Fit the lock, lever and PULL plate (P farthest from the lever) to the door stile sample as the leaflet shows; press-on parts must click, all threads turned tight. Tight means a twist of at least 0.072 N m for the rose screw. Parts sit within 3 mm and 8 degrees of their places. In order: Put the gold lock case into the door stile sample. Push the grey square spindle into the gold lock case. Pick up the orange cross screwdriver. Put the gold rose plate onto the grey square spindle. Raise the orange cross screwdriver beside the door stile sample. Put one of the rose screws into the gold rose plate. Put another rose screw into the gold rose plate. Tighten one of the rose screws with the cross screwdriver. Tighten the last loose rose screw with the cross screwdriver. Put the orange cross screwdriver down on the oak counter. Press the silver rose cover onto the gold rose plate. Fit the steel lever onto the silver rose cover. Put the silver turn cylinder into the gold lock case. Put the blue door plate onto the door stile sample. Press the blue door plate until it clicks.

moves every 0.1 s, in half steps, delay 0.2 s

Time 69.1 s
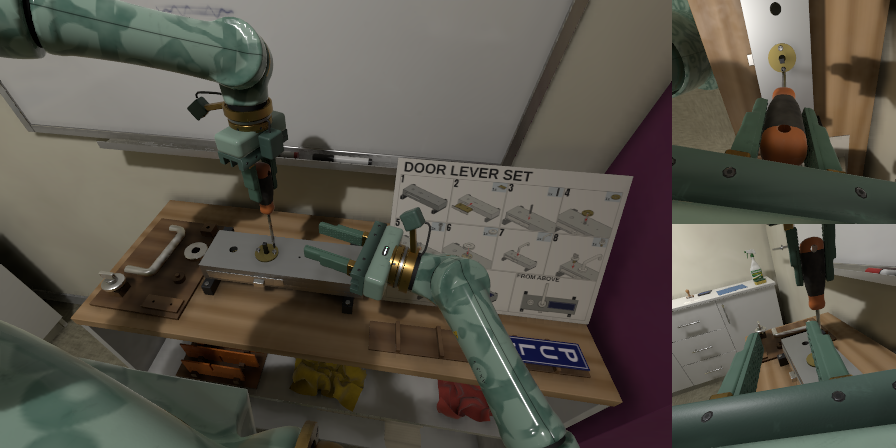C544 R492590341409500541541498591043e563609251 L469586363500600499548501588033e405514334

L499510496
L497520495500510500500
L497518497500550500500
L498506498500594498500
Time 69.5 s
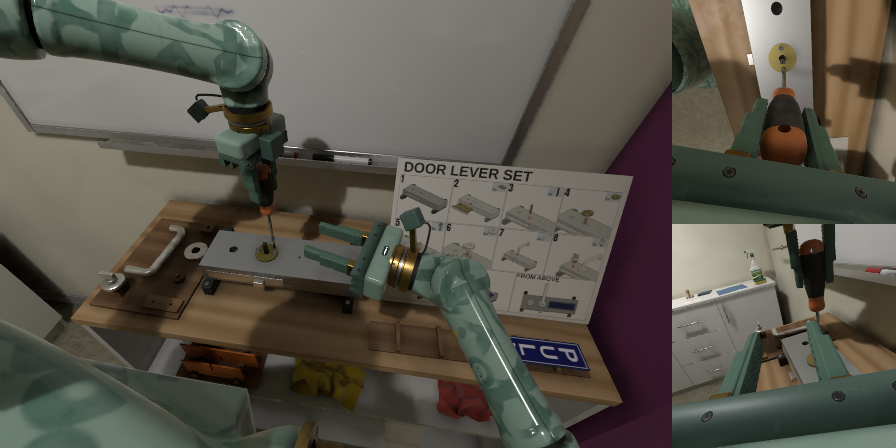C544 R492590341409500541541498591043e563609251 L469588363500600499550501587033e405514334

L498502498500618498500
L498504500498622498500
L498504500498624500500
L498504500498624498500
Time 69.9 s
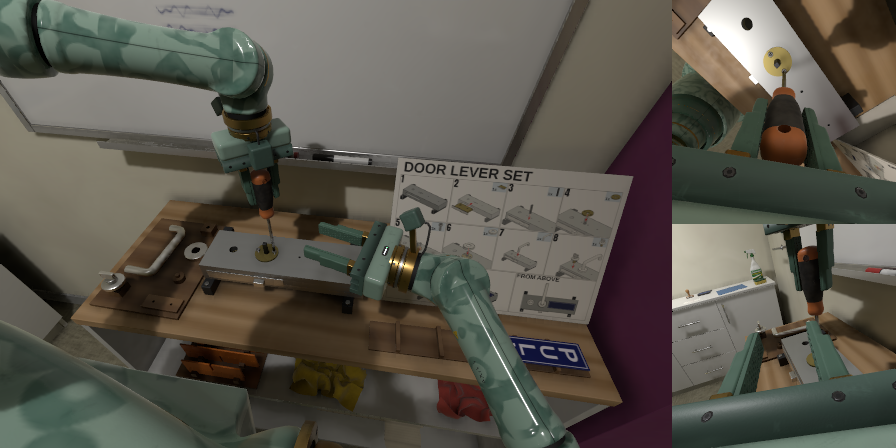C544 R492590341409500541541498591043e563609251 L469588362500600499593500538033e402520338

L498504498500624498500
L498504498500624498500
L500504500498622500500
L500504500498624500500
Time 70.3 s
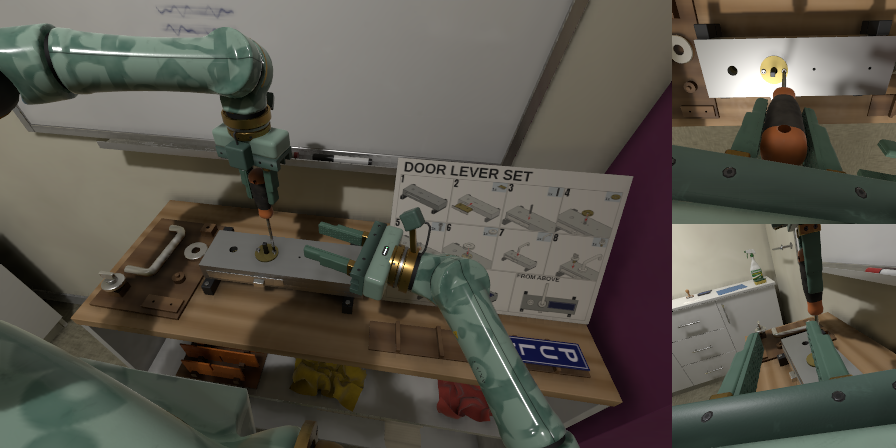C544 R492590341409500541541498591043e563609251 L468588362500600499587499451033e399529342

L500502498498624500500
L499502496500624498500
L498502498498624498500
L498502498498622498500
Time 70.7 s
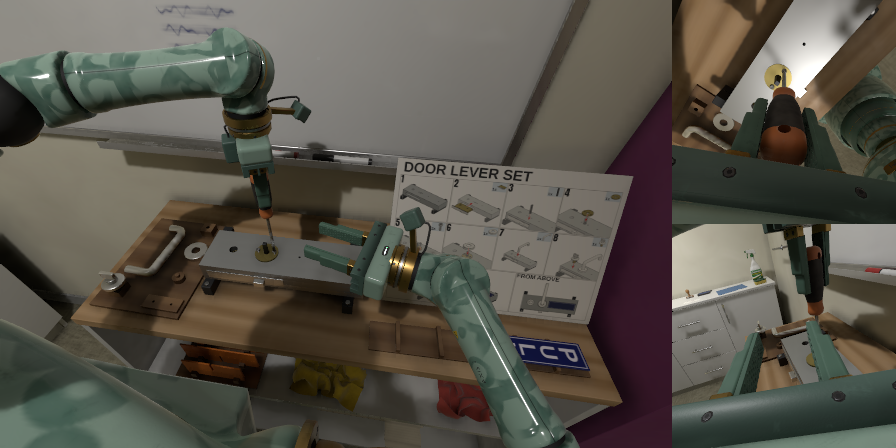C544 R492590341409500541541498591043e563609251 L468588363500600499516499401033e399538344

L500502498498622500500
L501502496498622500500
L501502496498624500500
L499502496498624500500
